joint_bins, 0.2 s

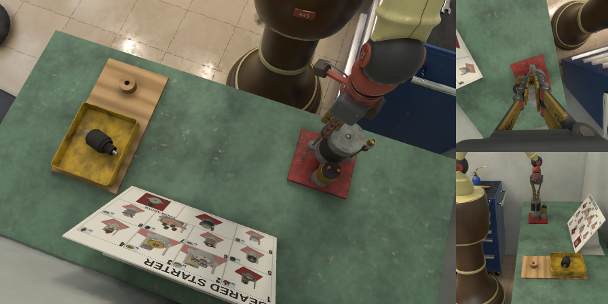R joints -11 16 38 92 0 34 -58, 560 99 1055, 1 0 -100, -94 35 -1, 11. Torso joints 409. Base. Camera 871 -75 1741, -27 -5 -96, -23 97 1

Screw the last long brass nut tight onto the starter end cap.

128 128 128 128 128 128 216 0 128 128 128 128
